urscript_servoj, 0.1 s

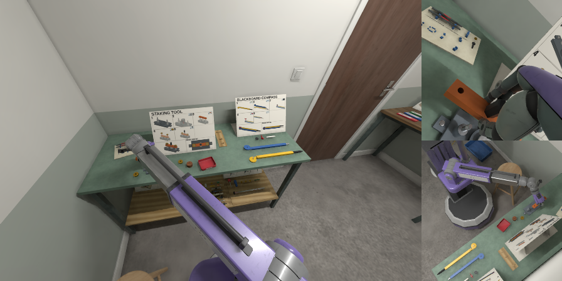R joints -37 94 194 -24 -64 42, 698 425 898, 0 0 -100, 100 0 0, 21, tips 15 29 122, 24 65 123, 6 65 123, -8 29 64, -17 31 56. Torso joints 556. Base. Head -10 41. Camera 39 158 1544, 74 -13 -66, -17 -98 0
servoj([-0.6499, 1.6358, 0.194, -0.4103, -1.1257, 0.7313])
rq_move(198)
set_thumb([0.015, 0.029, 0.122])
set_index([0.024, 0.065, 0.123])
set_middle([0.006, 0.065, 0.123])
set_ring([-0.008, 0.029, 0.064])
set_little([-0.017, 0.031, 0.056])
set_torso([0.556])
set_base([0.000, 0.000, 0.0000])
set_head([-0.1752, 0.7145])

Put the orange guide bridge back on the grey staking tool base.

servoj([-0.6262, 1.6419, 0.167, -0.3975, -1.1280, 0.7023])
rq_move(239)
set_thumb([0.017, 0.049, 0.114])
set_index([0.023, 0.053, 0.120])
set_middle([0.005, 0.054, 0.119])
set_ring([-0.008, 0.029, 0.063])
set_little([-0.017, 0.031, 0.057])
set_base([0.000, 0.000, -0.0001])
